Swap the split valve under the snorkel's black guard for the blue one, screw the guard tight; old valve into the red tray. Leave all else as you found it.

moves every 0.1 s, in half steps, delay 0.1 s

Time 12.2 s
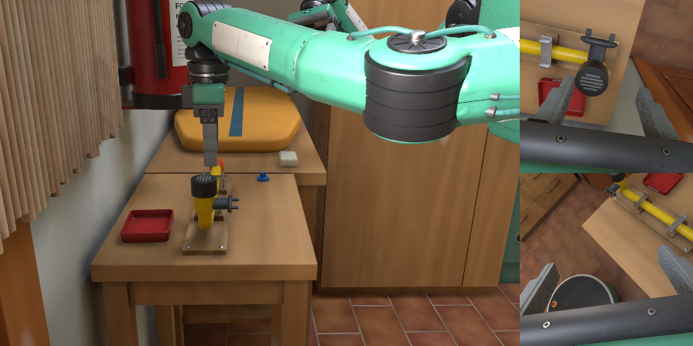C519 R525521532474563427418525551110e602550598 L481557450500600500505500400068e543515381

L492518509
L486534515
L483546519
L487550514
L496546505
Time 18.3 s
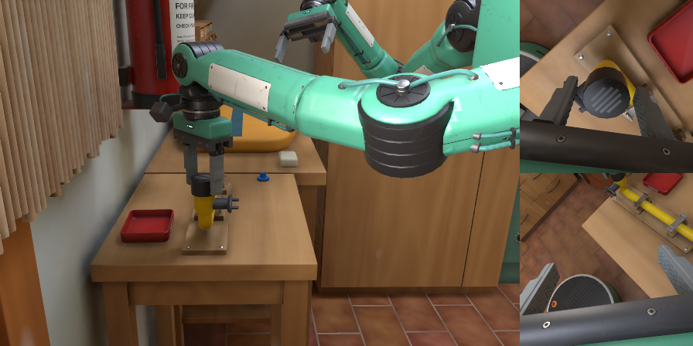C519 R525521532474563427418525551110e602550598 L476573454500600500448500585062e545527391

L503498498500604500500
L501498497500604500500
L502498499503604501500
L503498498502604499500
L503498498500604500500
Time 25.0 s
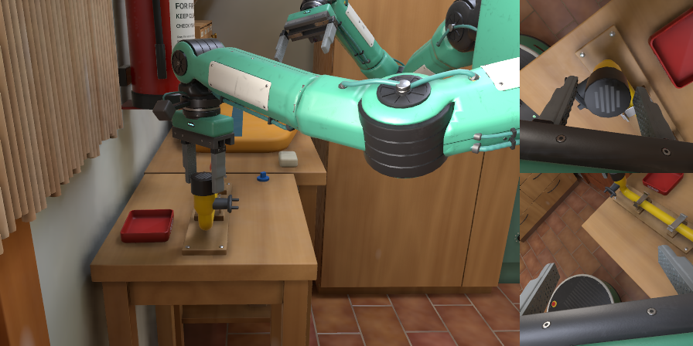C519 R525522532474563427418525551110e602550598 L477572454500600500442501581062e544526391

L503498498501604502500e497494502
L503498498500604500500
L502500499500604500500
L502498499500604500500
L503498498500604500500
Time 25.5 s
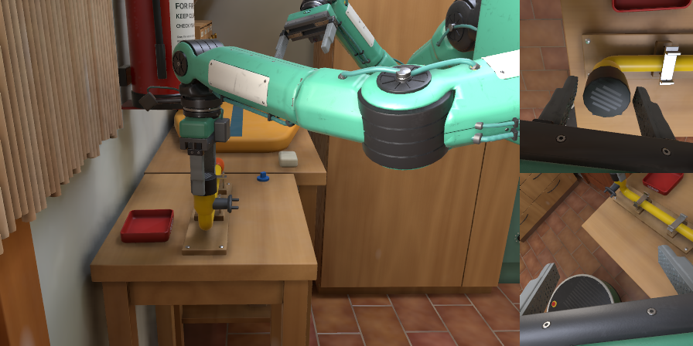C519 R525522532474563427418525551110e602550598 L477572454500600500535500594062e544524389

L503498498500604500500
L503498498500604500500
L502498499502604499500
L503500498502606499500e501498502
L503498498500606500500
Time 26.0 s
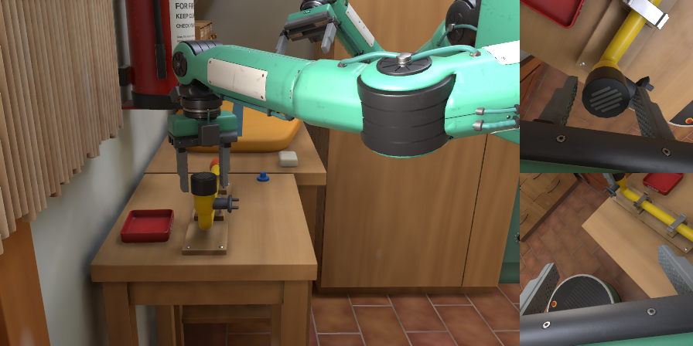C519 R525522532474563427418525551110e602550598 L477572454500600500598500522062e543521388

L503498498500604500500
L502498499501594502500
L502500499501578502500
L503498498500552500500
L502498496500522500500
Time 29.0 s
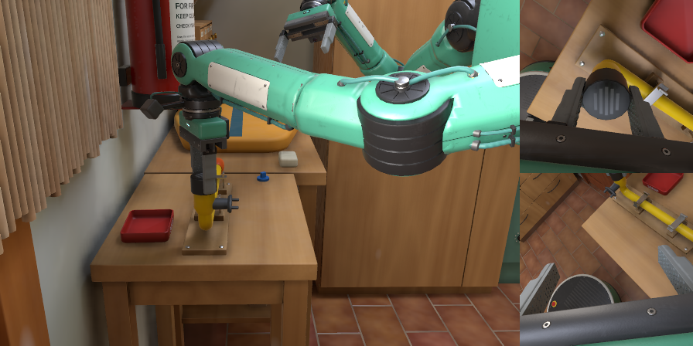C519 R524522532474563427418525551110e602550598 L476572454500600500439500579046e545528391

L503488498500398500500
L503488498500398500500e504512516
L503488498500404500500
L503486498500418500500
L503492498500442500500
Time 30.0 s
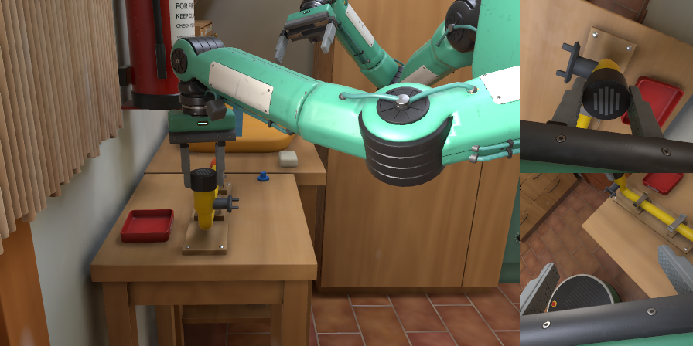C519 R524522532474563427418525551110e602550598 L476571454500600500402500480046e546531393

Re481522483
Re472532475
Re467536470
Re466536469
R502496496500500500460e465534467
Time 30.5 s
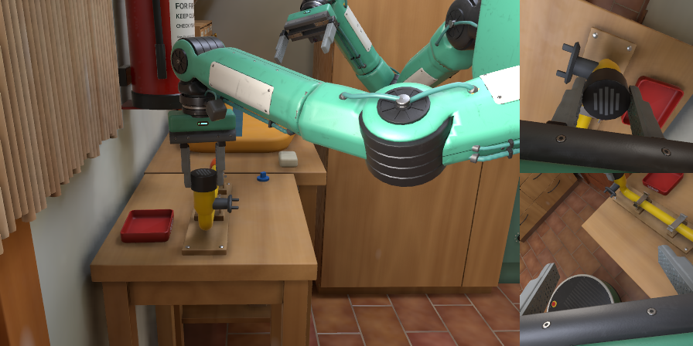C519 R525522532474563427418525551110e595559591 L477571454500600500402500480046e546531393

R498500488502502499460e471520477 L503486498
R489508476505506497460e483500494 L503470498
R477520455509512492460 L507450487501502502500
R462530429515520489467 L514434472501504506500
R453538412516524488500 L524440441501510511500
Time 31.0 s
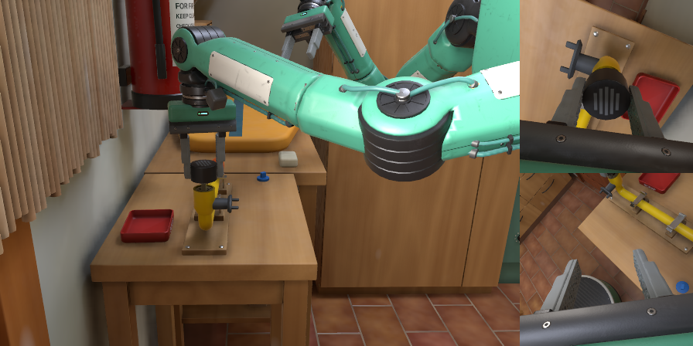C519 R520525525472568432422526558038e588557591 L477563452499600500402499481046e545528389

R447540406516526488500e436440513 L536460409503516517500
R446542404517530490500e414454491 L542476391503520521500
R446540404516532491500e399482459 L544480388501520522500
R446540404515532494500e391504429 L545480389498520522500e543500368
R445542402515532494500e390512411 L545480392497520520500e549490371
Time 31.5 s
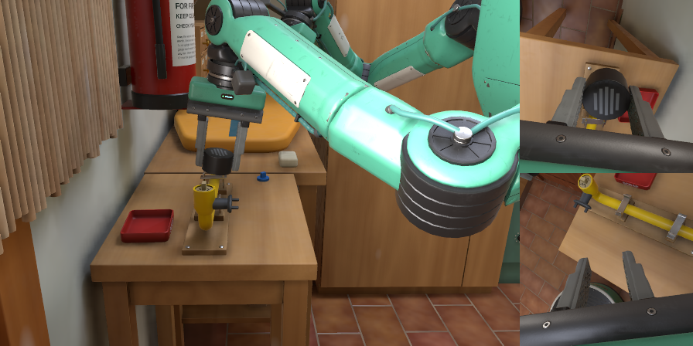C519 R505537500465581453444522580036e565548584 L487554427480598503402480496046e553533354

R444542401516534496500e394520394 L539482407498516517500
R444542401517534497500e402522381 L529488433498512513500
R442542402515534498500e415516378 L516492463499506507500
R442542402513534499500e423492392 L508496486499502503500
R446542404513534502500e426466406
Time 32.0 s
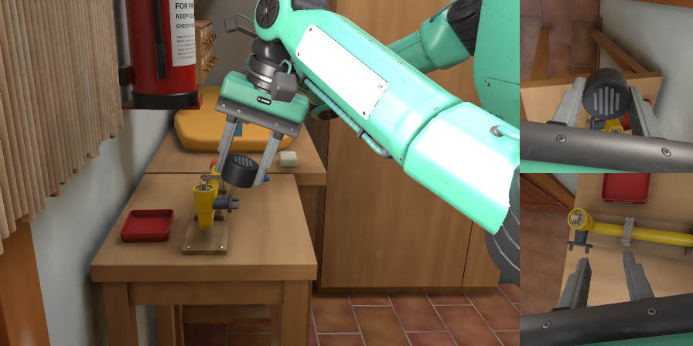C519 R488550474457588479473511596036e540551555 L494550409468595504405468507046e562533337

R448540408514534504500e429448416
R456532422512528505500e443446427 L502498499
R469520446507520505500e462456448
R485512469502512503500e479474471
R496504489e490488487
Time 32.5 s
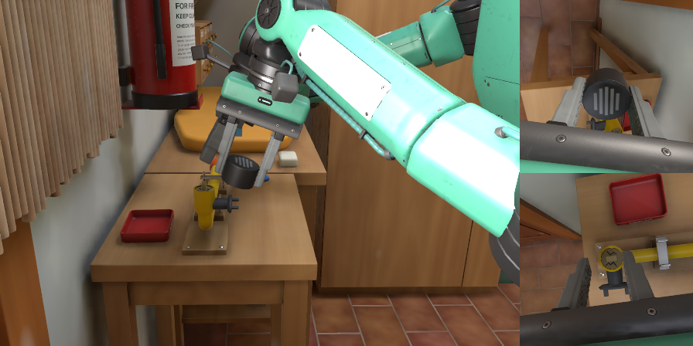C519 R476559454452588499498500600036e527539539 L494551408468595504405468508046e562533337

hold
hold
hold
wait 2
R503496501
L501498502
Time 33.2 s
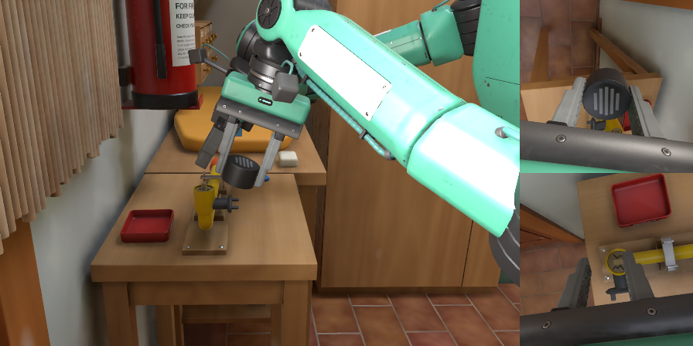C519 R476559454452588499499500600036e527538539 L494551409468595504406468508046e562533337

hold
hold
hold
R503510505
R501524511
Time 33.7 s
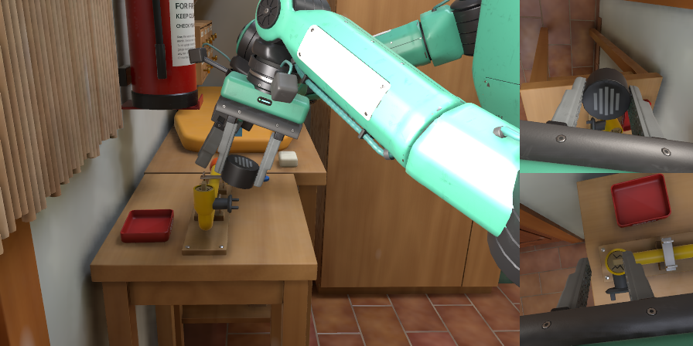C519 R476560454452588499499500600036e527539539 L494551409468595504406468508046e562533337

R499536514
R498542513
R500538509
R502528503
R503514501
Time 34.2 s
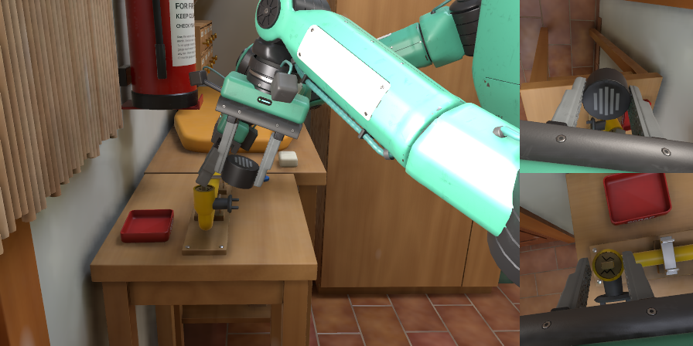C519 R475570457452587499499500600036e530543543 L494551409468595504405468508046e562533337

hold
hold
R502498499500500500464
R500498500
hold
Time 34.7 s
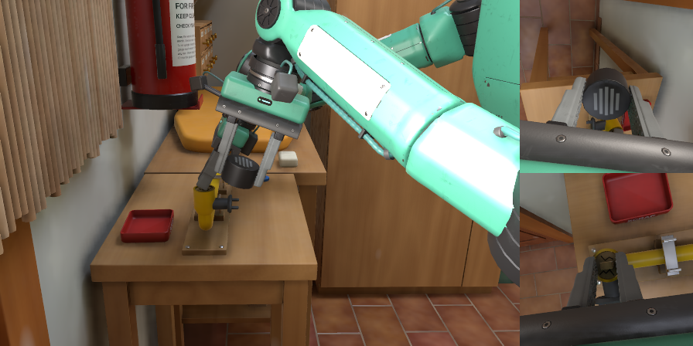C519 R475571457452588499499500600013e530543543 L494551409468595504406468508046e562533337

hold
R500496500
R500488500
R500480500
R500470500501500502500
R499460503
R490446510499504503500
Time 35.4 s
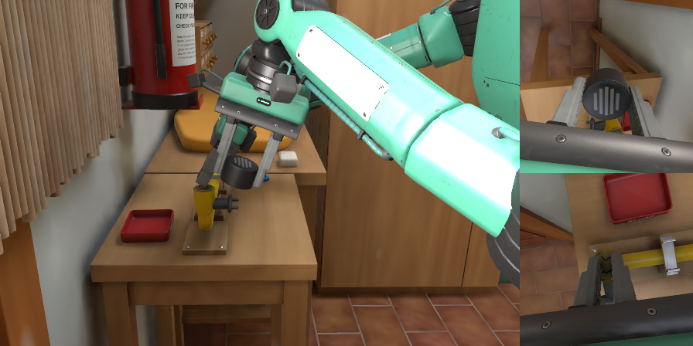C519 R475567457452588500499500600013e529541542 L494551409468595504405468508046e562533337

R474446524500506500500
R444466548502514499500
R421492568500520500500
R418518567500520500500
R430538556501518502500
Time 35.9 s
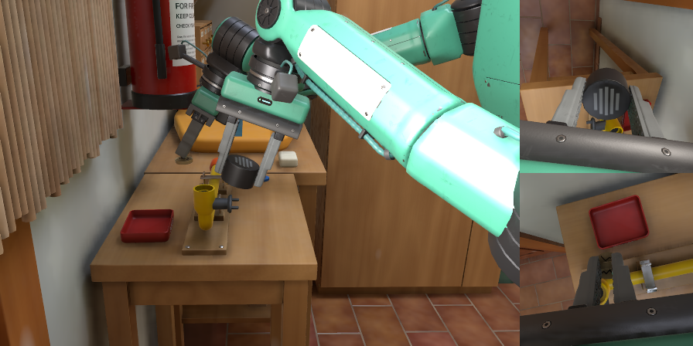C519 R461559469453588505511500599013e528536545 L494551409468595504406468508046e562533337

R450558537501514502500
R468574520501508502500
R479582507501506502500
R484578504499506503500
R489560501498504501500
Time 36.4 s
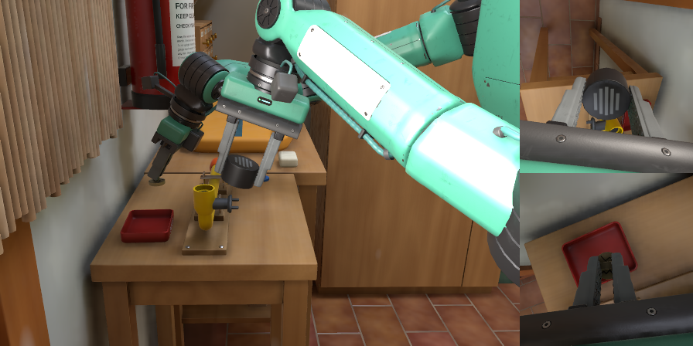C519 R449578476453588511521500598013e530543544 L494551409468595504406468508046e562533337

R494542501500502500500
R498518501
R503504501
hold
hold
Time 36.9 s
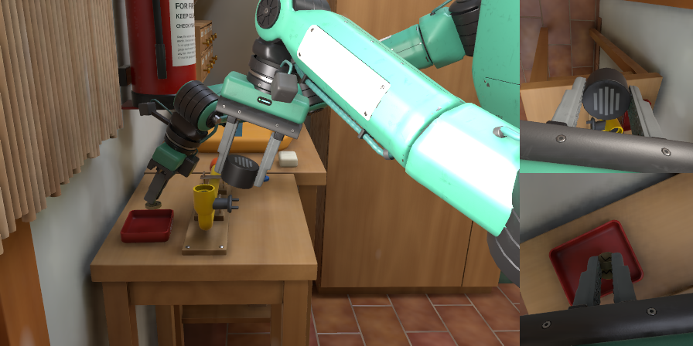C519 R448586477453587511523500597013e531545543 L494551409468595504406468508046e562533337

R502510499
R502524499
R502534499
R502534499
R502528499
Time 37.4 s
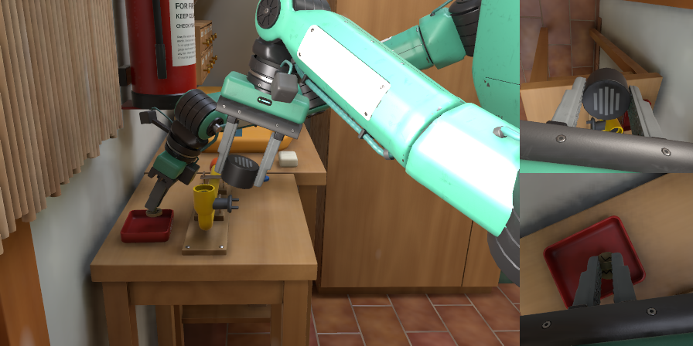C519 R448592477453588511523500597013e532547542 L494551409468595504405468508046e562533337

R502520499
R504510500
hold
hold
hold
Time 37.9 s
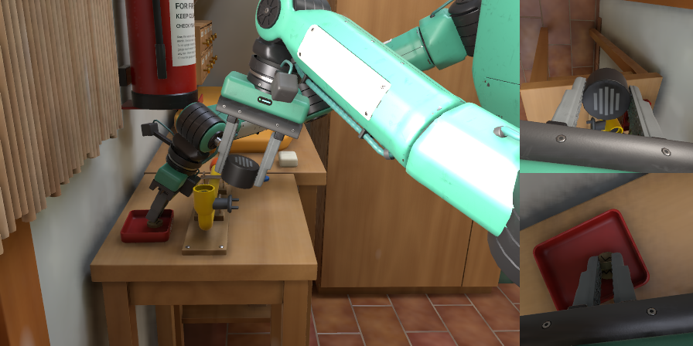C519 R448596477452587511523500597013e533549542 L494551409468595504406468508046e562533337

R502500499499500498523
hold
hold
hold
R504488500
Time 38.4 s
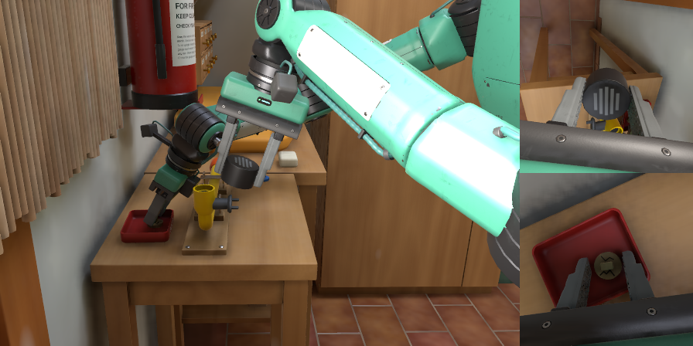C519 R448596477453588511523500597036e533549542 L494551409468595504405468508046e562533337

R509470500
R520448503
R533428509
R550432531499502498500
R569458565499502494500
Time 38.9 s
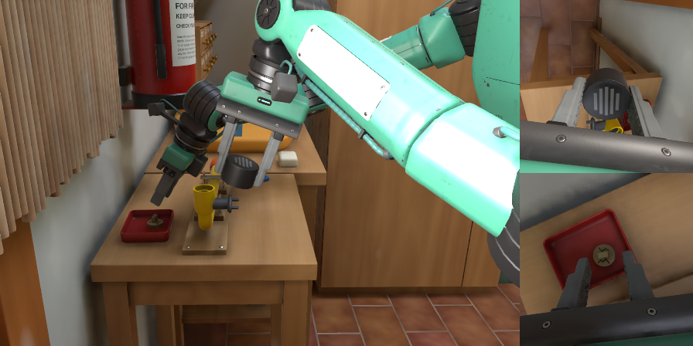C519 R455583479453588511523500597036e533545549 L494551409468595504405468508046e562533337

R579484591498502492500
R582498601497502490500
R584504604499504489500
R586506603499504489500
R586506603499502489500
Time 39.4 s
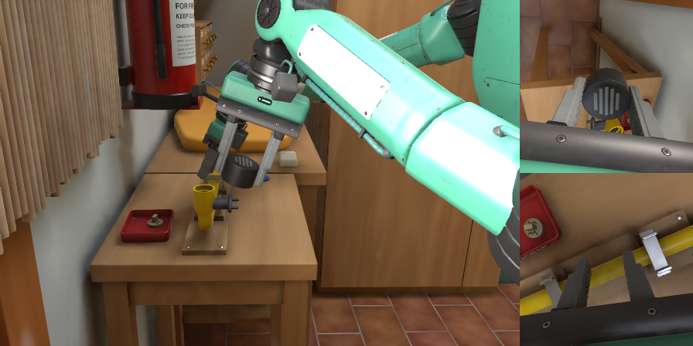C519 R477581506461591510525500597036e550541576 L494551409468595504405468508046e562533337

R584506604498502488500
R584506604498502488500
R583506602497502490500e590428582
R582506601498504492500e589416572
R579508595499504489500
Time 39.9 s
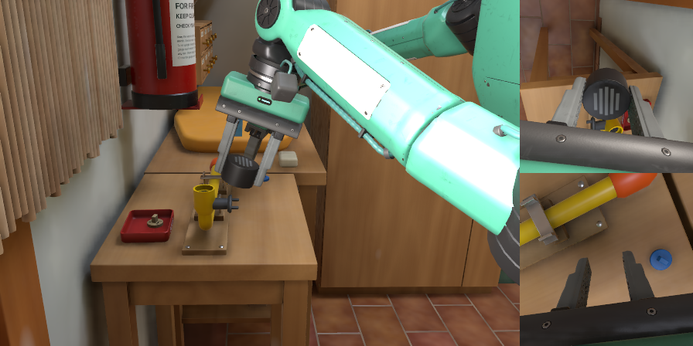C519 R499583534469595508528501596036e575523600 L494551409468595504406468508046e562533337

R561516571500502491500
R532526537500500496500
R513526511
R504514500499500498500
hold
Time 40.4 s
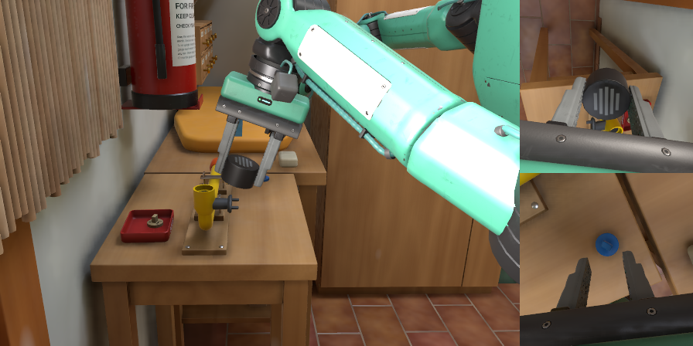C519 R507588544473596508528500596036e584514605 L494551409469595504405468508046e562533337

hold
hold
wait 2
R501496497
hold
hold
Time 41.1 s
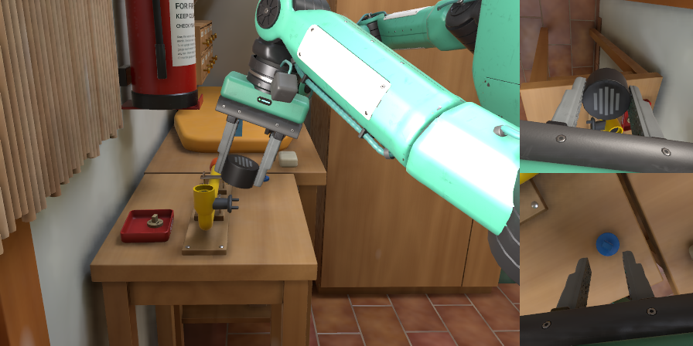C519 R507588544473596508528500596036e584514605 L494551409468595504405468508046e562533337

hold
R501498502502486499500
R499500503501466497500
R500500504501444497500
R499500507499428498500
R498504508498422501500
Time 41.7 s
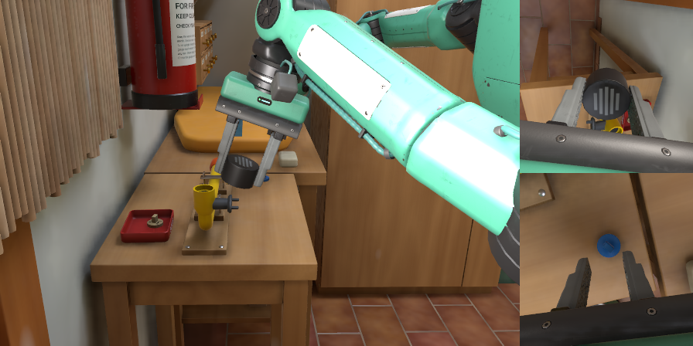C519 R507589544474597500497500600036e586511606 L494551409468595504405468508046e562533337

R495508507499422503500
R491520500500440504500
R490530494500460504500
R491532492499480503500
R493526492
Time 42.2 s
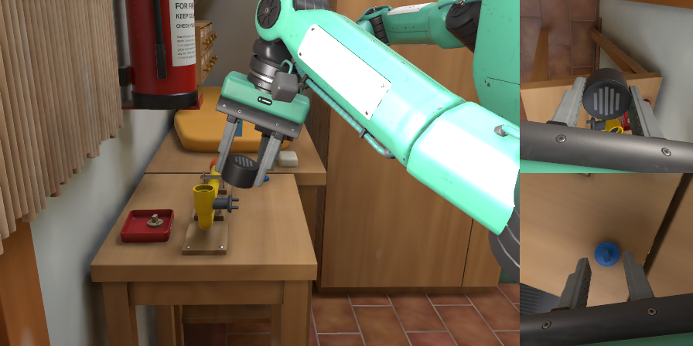C519 R504594545477596485445500584036e586512606 L494551409468595504405468508046e562533337

R498514497
R501504497
R502498499
hold
hold
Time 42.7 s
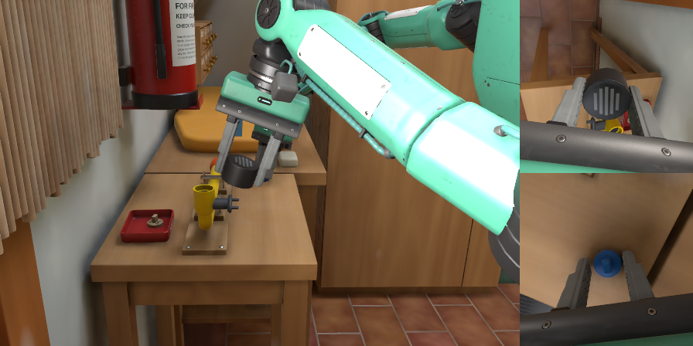C519 R503598544476596485445500584036e585513606 L494551409468595504406468508046e562533337

hold
R502496499500500500464
hold
hold
hold
R502498499
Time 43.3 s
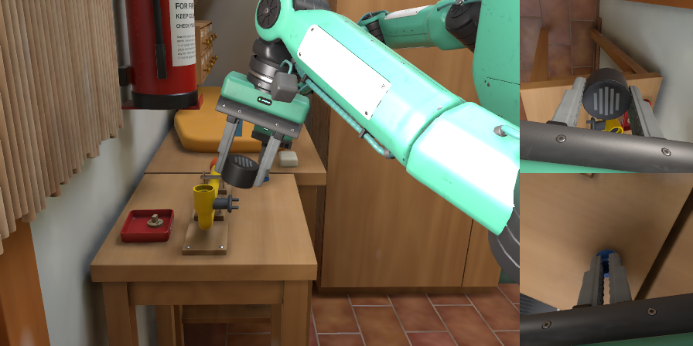C519 R503597544476596484445500584007e585513606 L494551409468595504405468508046e562533337

hold
R502490499
R502476499
R502450499 L503498498
R502424499
R503410501
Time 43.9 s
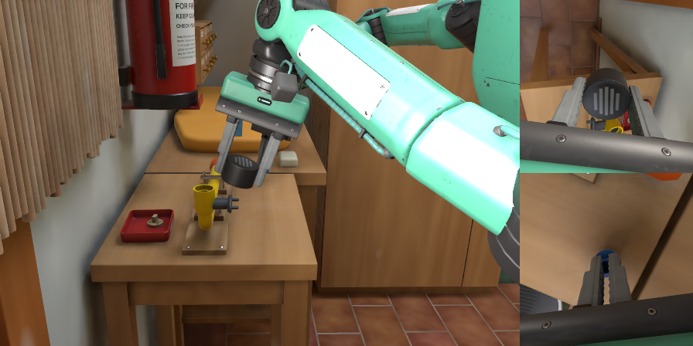C519 R503587545476596484445500584007e587509607 L494551409468595504405468508046e562533337

R502404499
R497406490
R492410474
R484430447
R474456414
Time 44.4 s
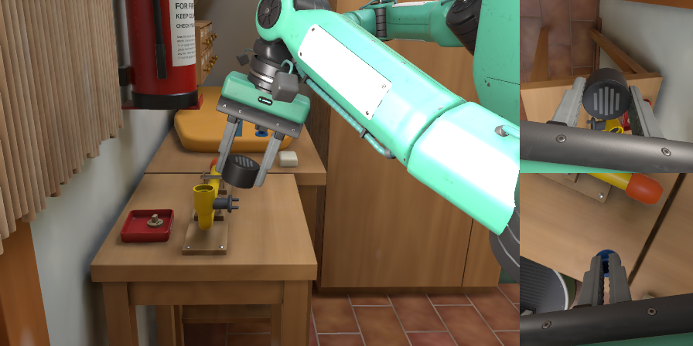C519 R501564539477596484445500583007e585509606 L494550409468595504406468508046e562533337

R468478390e402580452
R465488382e393574436
R467490381501500502500
R468492383
R468492383
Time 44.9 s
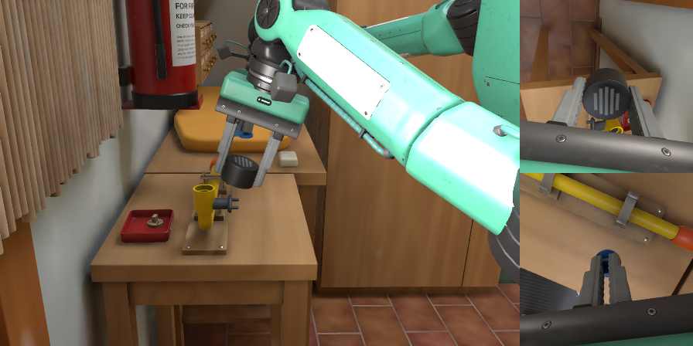C519 R491561508477596485445500583007e558528589 L494551409468595504405468508046e562533337

R465492382
R466494384
R466492384
R468492383
R469492384
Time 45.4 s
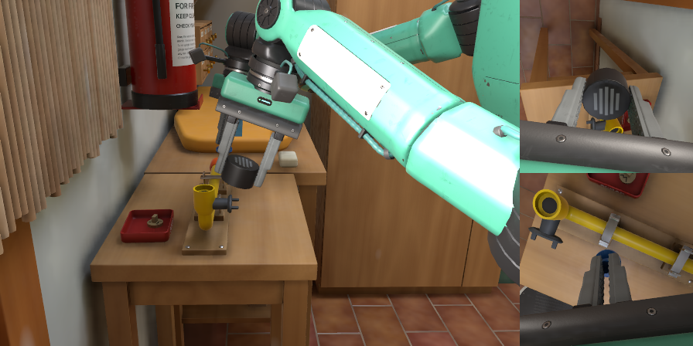C519 R481560476477596485445500583007e536535562 L494551409468595504405468508046e562533337

R471496397
R479504418
R485514444
R493526472
R499532489
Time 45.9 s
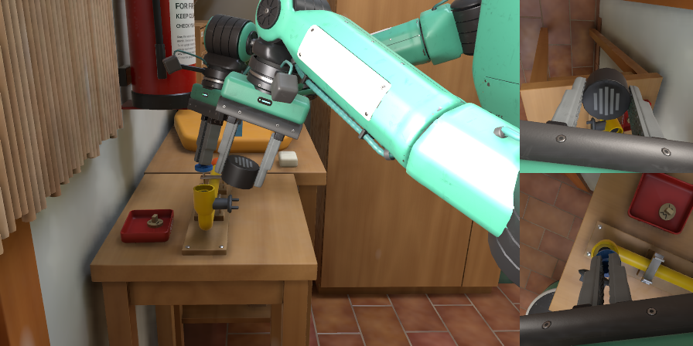C519 R475563457477596485445500584007e528537544 L494551409468595504406468508046e562533337

R502530496
R502520499
hold
hold
hold
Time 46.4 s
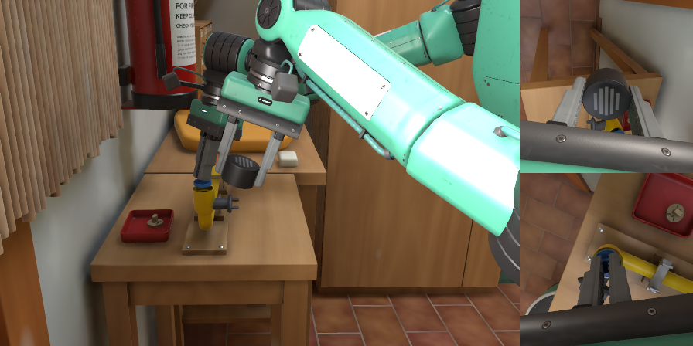C519 R475568456477596485445500583007e529539544 L494551409468595504405468508046e562533337

hold
R503498501
R504498502
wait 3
R503502498
R503504498
R504510500
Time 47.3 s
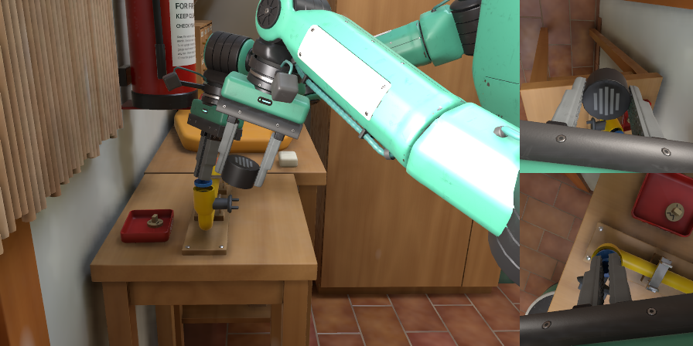C519 R475568456477596485445500583007e529540544 L494551409468595504406468508046e562533337

R503514501
R503516501
R502518499
R502526499
R501532502
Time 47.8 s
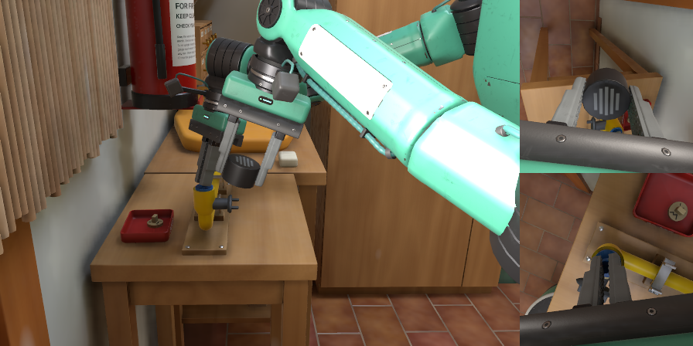C519 R475570456476596484445500584007e530541545 L494550409468595504406468508046e562533337

R501536502
R503536501
hold
hold
R503526501
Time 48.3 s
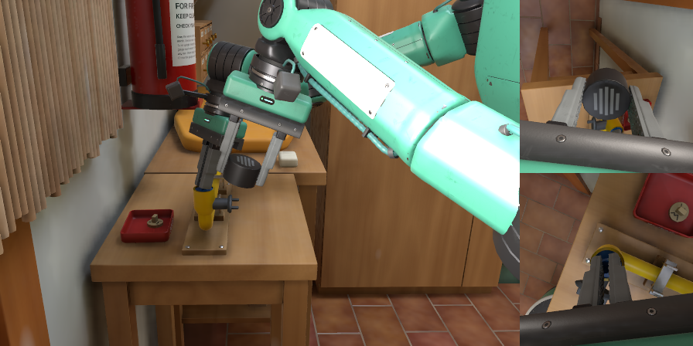C519 R475572456475595484445500584007e530541545 L494550409468595504406468508046e562533337

R503516501502500499500
R503506501
R503498501501500502500
R503496501
hold
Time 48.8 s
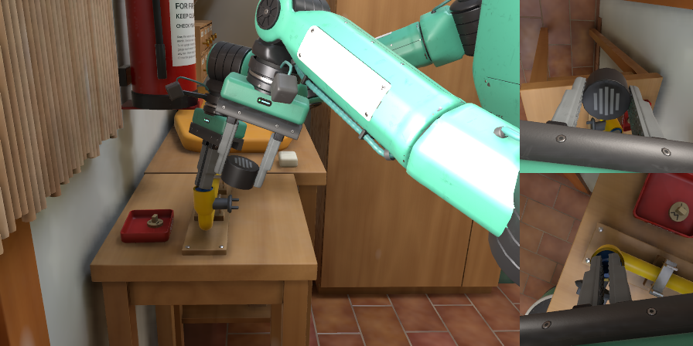C519 R475572456475596484445500584007e530541545 L494551409469595504405468508046e562533337

hold
hold
R503496501500500500519
hold
hold
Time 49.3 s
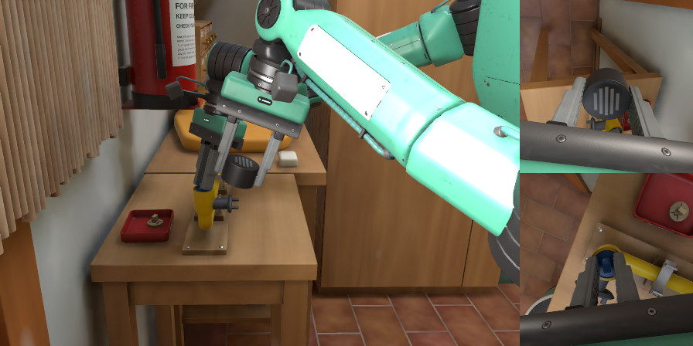C519 R475571456475596484445500584026e530541545 L494550409468595504406468508046e562533337

hold
R502496499 L501500502
R502484499 L497502515501498497500
R504468502 L491504533501494493500
R510452513501500502500 L478506563502488487500
R519440530 L468510589502484483500
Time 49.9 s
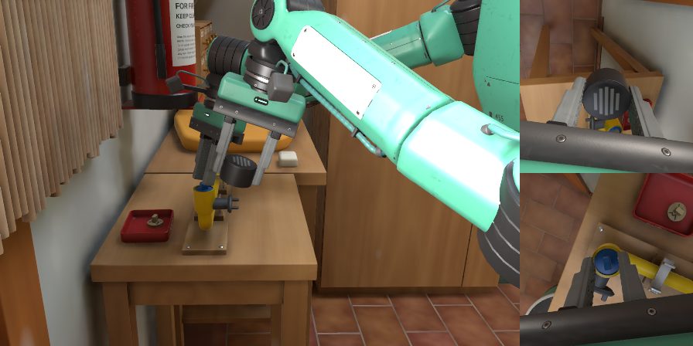C519 R476567457475596484445499584026e529539546 L492551414472596503404472504046e557532345

R540448558505498502500 L463514606500482479500
R555460581508496502500 L461514609500480479500
R563468591510498501500 L460512612500480479500
R564470593510498501500 L463514608500480479500
R563470591509498500500 L470526586500484484500
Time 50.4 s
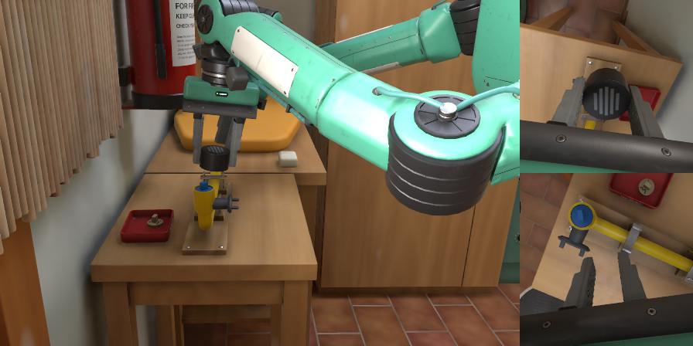C519 R488555476473596490444493582026e536532564 L481556443493600501401493487046e545526380

R563470591509498500500 L480540557499488489500
R561470583510496501500 L490548526500494496500
R556474574509496500500 L498550505
R541480553506498499500 L502538496
R525488532504500500500 L501522497
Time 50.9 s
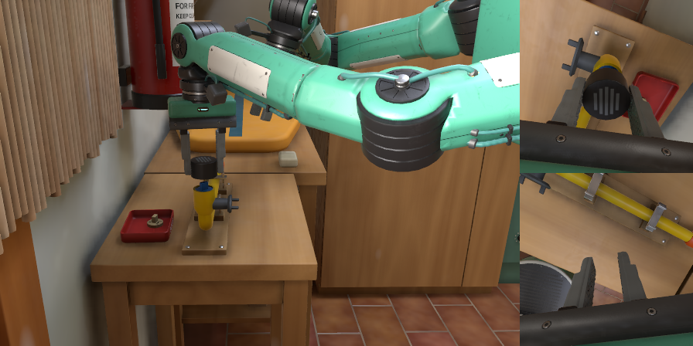C519 R504548498472596496442486580026e549525582 L477567454500600500402500480046e545528392

R512494516 L502510499
L502502499
hold
hold
hold
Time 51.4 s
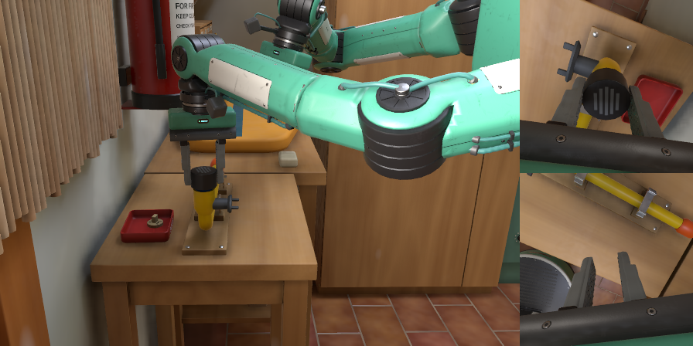C519 R506547501472596497442485580026e551524584 L477570454500600500402500480046e545528392

hold
R502498496
L505496497
hold
L502498496
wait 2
